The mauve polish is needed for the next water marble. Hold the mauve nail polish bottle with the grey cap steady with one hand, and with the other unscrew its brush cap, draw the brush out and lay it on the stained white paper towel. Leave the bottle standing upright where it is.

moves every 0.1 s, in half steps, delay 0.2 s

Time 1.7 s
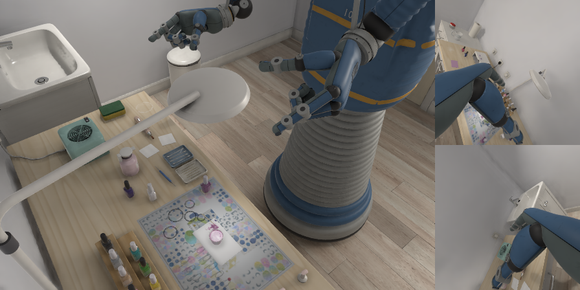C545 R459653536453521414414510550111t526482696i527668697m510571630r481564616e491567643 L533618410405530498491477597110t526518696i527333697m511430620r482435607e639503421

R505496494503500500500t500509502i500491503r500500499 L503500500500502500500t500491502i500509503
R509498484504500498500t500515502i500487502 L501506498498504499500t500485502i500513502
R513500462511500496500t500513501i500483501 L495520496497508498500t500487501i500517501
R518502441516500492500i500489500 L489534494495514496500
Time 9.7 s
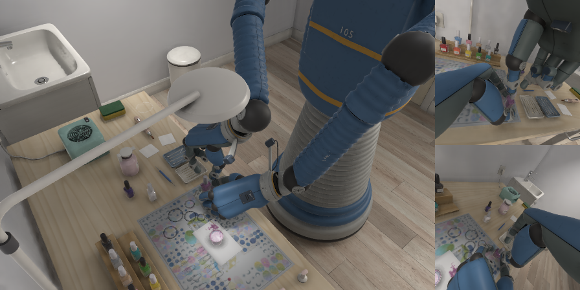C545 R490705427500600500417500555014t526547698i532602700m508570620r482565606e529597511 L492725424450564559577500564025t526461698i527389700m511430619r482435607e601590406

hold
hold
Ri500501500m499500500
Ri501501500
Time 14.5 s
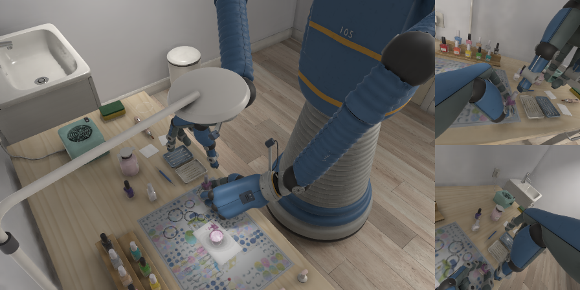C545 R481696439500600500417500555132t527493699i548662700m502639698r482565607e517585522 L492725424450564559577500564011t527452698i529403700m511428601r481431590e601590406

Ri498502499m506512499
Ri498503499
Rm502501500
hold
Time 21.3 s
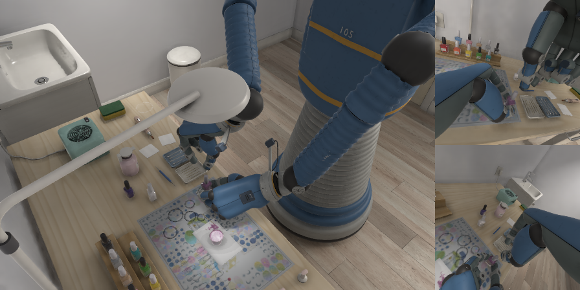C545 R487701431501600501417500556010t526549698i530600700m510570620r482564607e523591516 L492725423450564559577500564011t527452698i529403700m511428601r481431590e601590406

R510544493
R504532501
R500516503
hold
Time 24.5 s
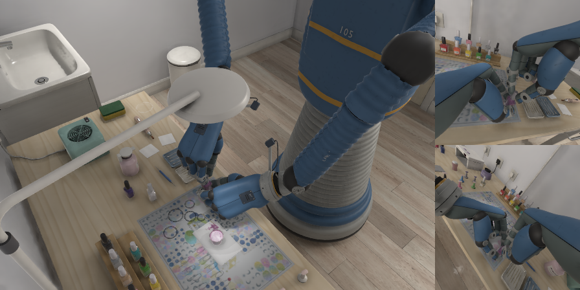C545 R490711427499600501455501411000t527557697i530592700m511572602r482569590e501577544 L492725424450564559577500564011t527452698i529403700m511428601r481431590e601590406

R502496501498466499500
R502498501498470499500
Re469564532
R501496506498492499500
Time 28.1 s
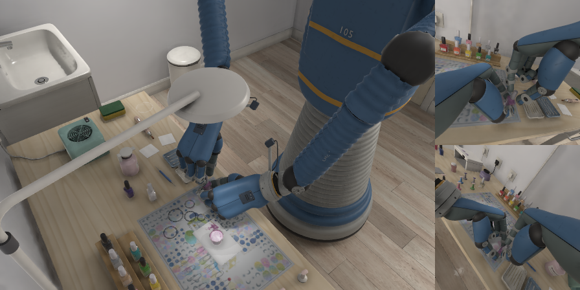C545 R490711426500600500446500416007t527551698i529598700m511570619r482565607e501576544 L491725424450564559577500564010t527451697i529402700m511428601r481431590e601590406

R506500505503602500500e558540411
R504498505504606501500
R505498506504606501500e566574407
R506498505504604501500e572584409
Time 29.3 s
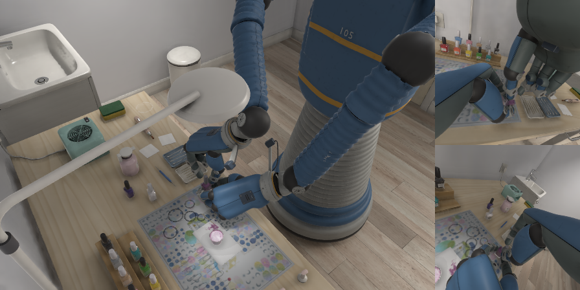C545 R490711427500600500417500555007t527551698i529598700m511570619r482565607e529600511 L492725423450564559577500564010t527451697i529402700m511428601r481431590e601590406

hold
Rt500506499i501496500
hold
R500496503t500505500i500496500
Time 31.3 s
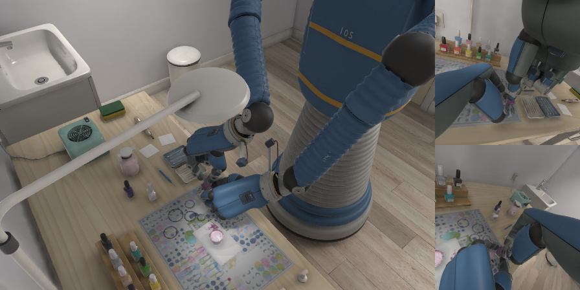C545 R490711426499600501405499532000t527558697i530592699m511570602r482567591e525596514 L492725423450564559577500564010t527451697i529402700m511428601r481431590e601590406

R500496503500410497500
R502496504500408497500
R502496504500408497500
R502496504498408496500
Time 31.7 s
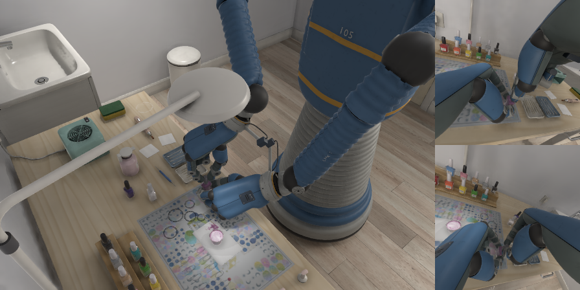C545 R490711426499600501403499477000t527558697i530592699m511572601r482569590e514584526 L492725424450564559577500564010t527451697i529402700m511428601r481431590e601590406

R500496503498410496500
R500496503498412496500
R500498503497424498500
R502498504497436498500e483502523
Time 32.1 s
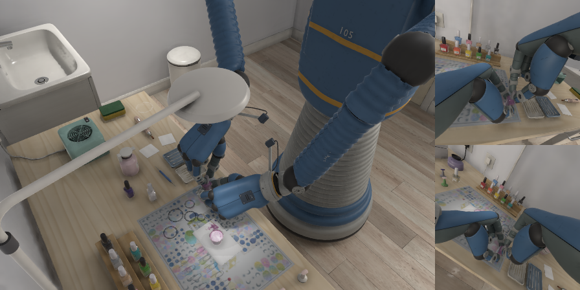C545 R490711426499600502430501429000t527558697i530592699m511572601r482569590e505579538 L492725424450564559577500564010t527452697i529402700m511428601r481431590e601591406

R502498504497446498500
R502498504497454498500
R502498501497460498500
R502496501498464499500e476550522
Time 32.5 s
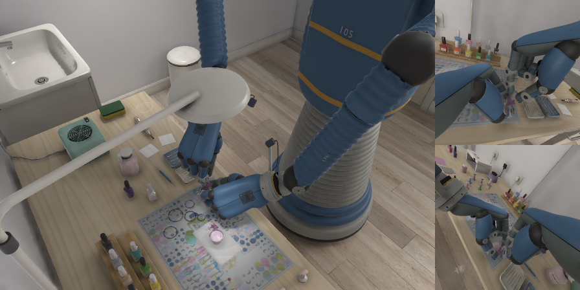C545 R490711426499600501464501407000t526558697i530592699m511572601r482569590e501576544 L492725424450563559577500564011t526452697i529403700m511428601r481431590e601590406

R502498501498472499500
R502496504498484499500
hold
hold
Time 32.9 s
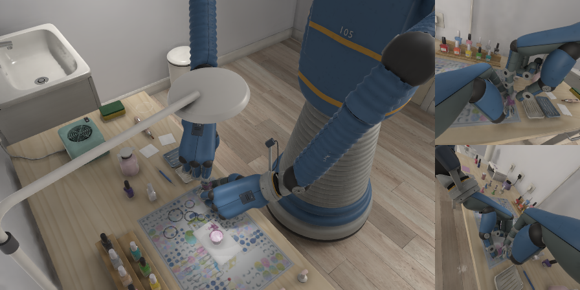C545 R490711426499600501484501401000t526558697i530592699m511572601r482569590e499579547 L492725423450564559577500564011t526452697i529403699m511428601r481431590e601590406

R503498502
R503498502 Lt504487497
Rt501505499i500495499
Rt500501500i500499500
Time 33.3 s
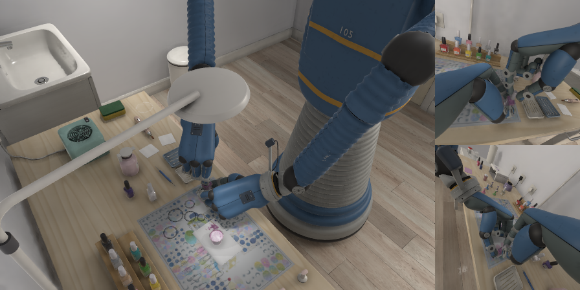C545 R490711426500600500485500401000t526558697i530592699m511572601r482569590e497581549 L492725424450564559577500564011t526452697i529403700m511428601r481431590e601590406

Rt500499500i500501500
Rt500498500i500502500
hold
hold
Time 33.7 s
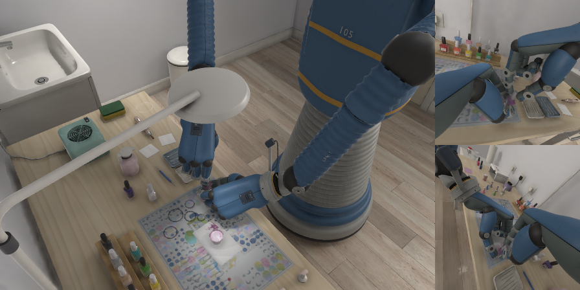C545 R490711426500600500485500401001t526556697i530594700m511572601r482569590e497581549 L492725424450564559577500564011t527452697i529403700m511428601r481431590e601590406

Rt501499500
hold
Ri500501500m500499502r500499502
Rt500498500i499502500m500498508r500498508
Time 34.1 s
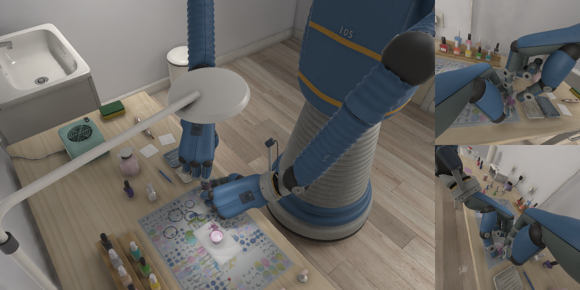C545 R490711426500600500485500401003t526555697i530595700m511572601r482569590e497581549 L491725424450564559577500564011t528452697i529403700m511428601r481431590e601590406

Ri499503500m500499506r500498508
Rt500498501m500499511r500499509
R505498504500506500500m500500507r500498508
R504498505500516500500m500501506r500498506 Lt501487497
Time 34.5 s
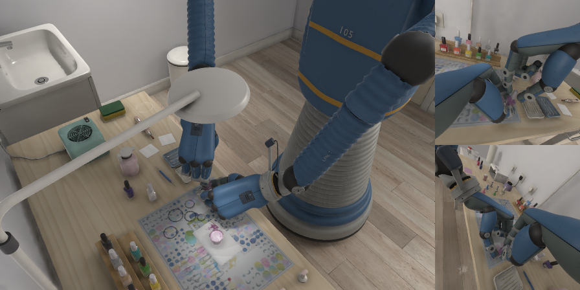C545 R490711426500600500485500401005t526553697i529598700m511570608r482566598e497581549 L492725424450564559577500564011t528452697i529403700m511428601r481431590e601590406

R504498505500526500500m500500504r500499504e523482469
R504496505499534502500m500500504e516492475
R505496504500544503500m499500503e500520493
R502496504500554503500m499500503e488548503
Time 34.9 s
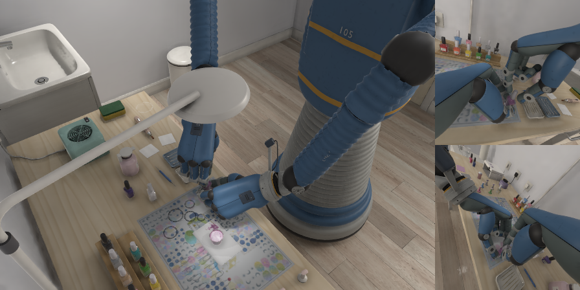C545 R490711426501600500475500403006t526552698i529598700m511570616r482564606e500578546 L492725424450564559577500564011t528452697i529403700m511428601r481431590e601590406

R502496504499560502500t500499500m500500502e492552494
R501498506500572500500
R502498504500584500500
R505498504502598501500e549528420
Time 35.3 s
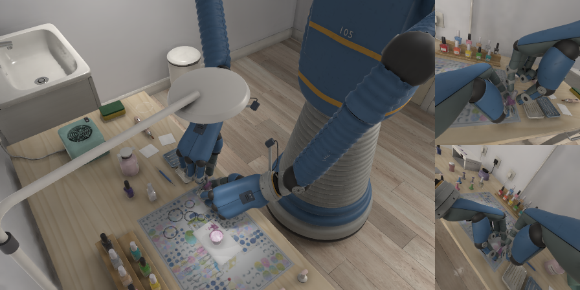C545 R490711426500600500445500416007t526552698i529598700m511570620r482565606e498581547 L492725424450564559577500564011t528452697i529403700m511428601r481431590e601590406

R505498504502604501500
R505498504503606502500
R505498504504606501500e578562398
R506498505504604501500e577584405
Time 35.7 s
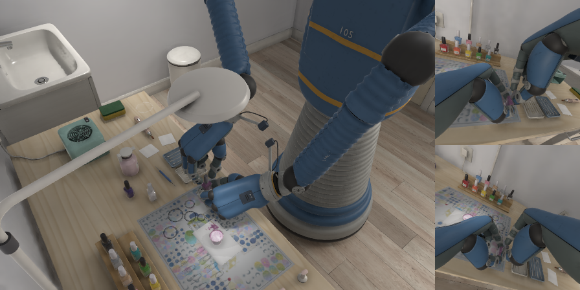C545 R490711426501600498408500461007t526551698i529598700m511570620r482565606e504584537 L492725424450564559577500564011t528452697i529403700m511428601r481431590e601590406

R506498505504600501500
R507500508504594501500
R506500505503582502500
R508498506503564502500
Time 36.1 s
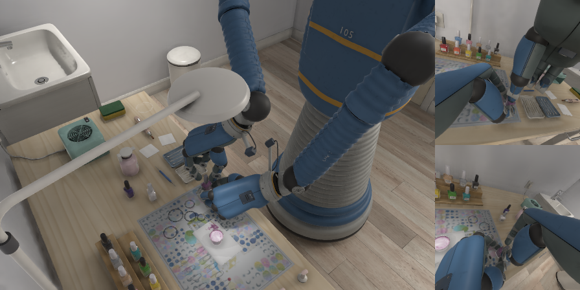C545 R490711426501600499403501523007t526551698i529598700m511570620r482565606e516594522 L492725423450564559577500564011t528452697i529403700m511428601r481431590e601590406

R508498506502536501500
hold
R502498507500502503500
hold
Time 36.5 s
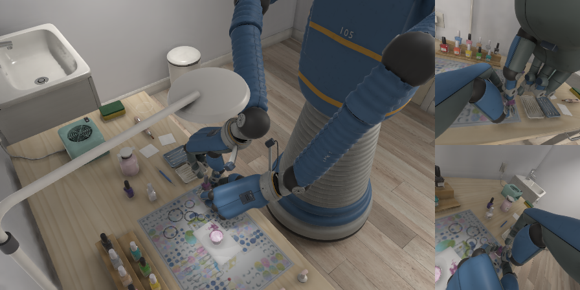C545 R491711426501600500417501555007t526551698i529598700m511570620r482565606e528604512 L492725423450564559577500564011t528452697i529403700m511428601r481431590e601590406

hold
Rt500506500i500496501
R499496504
Rt500506500i500494500
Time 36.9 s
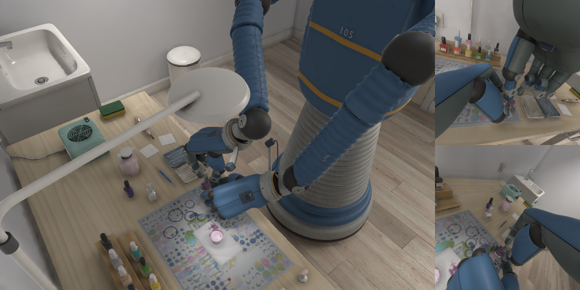C545 R491711427500600501417499555007t526551698i529598700m511570620r482565606e529605511 L492725424450564559577500564011t528452697i529403700m511428601r481431590e601590406

Rt500505500i501492500
Rt501502499i501496499
Rt501506498i501493498m500500498r500500498
Rt502511496i502490496m500499495r500500495
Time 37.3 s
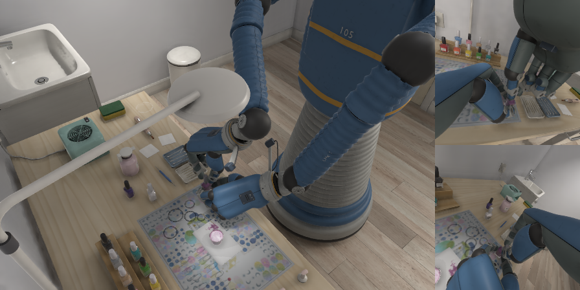C545 R490711427500600501417499555000t526556699i529593702m511570620r482565606e529605511 L492725424450564559577500564011t528452697i529402700m511428601r481431590e601590406

Rt501513496i502488496m500499495
Rm500500495r500500495 Lt500488497
Rm500500495r500500495
Rm500500495r500501495
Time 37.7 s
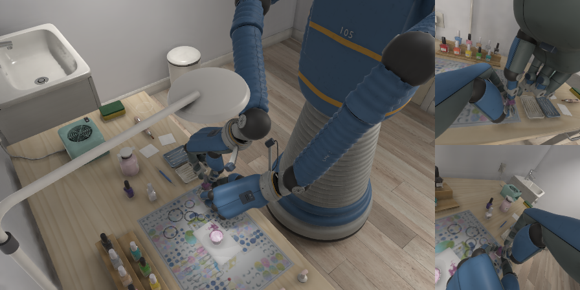C545 R490711427500600501417499555000t526557698i530592700m511569615r482565602e529605511 L492725423450564559577500564011t528452697i529402700m511428601r481431590e601590406

Rm500500495r500501496
R501496506498494499500m500500495r500501496
R499496504498476499500m500500495r500501496
R499494504500454500500m500500495r500501496
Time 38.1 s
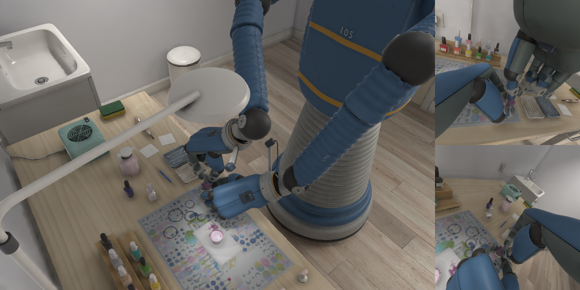C545 R490711427500600501417499555000t526557698i530592700m511570608r482566595e529605511 L492725423450564559577500564011t527452697i529402700m511428601r481431590e601590406

R499494502500432500500
R499494502498418499500m500502497r500502498
R499496504500412497500
R501496506500410497500
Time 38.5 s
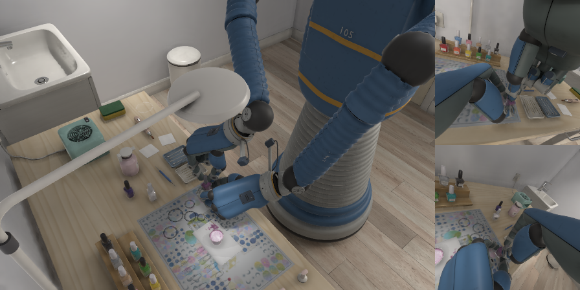C545 R490711426499600501404499529000t526557698i530592700m511570603r482567591e522599516 L491725424450564559577500564010t527452697i529402700m511428601r481431590e601590406

R502496504500408497500
R500494503500408497500
R500494503498408496500
R500496503498410496500e442496582
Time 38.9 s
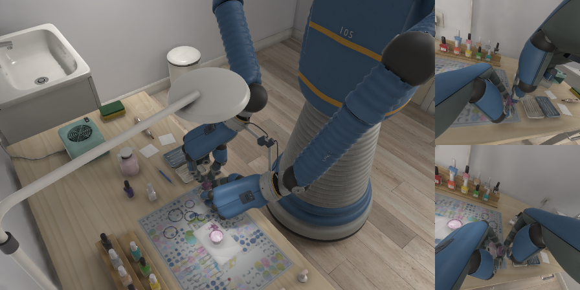C545 R490711426499600501403499474000t526557698i530592700m511572601r482569590e510589529 L492725424451564559577500564010t527452697i529402700m511428601r481431590e601590406

R500496503498410496500
R500496503497414498500
R500496503497424498500e477496538
R502496504497436498500
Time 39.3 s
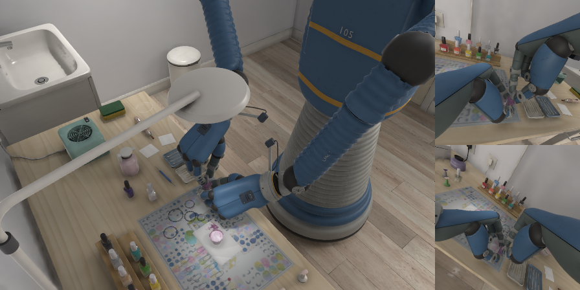C545 R490711426499600502432501427000t526557698i530592700m511572601r482569590e501584542 L492725424450564559577500564010t527452697i529402700m511428601r481431590e601590406

R502496504497444498500
R502496504497452498500
R500496503497458498500e488530513
R499494502497466498500
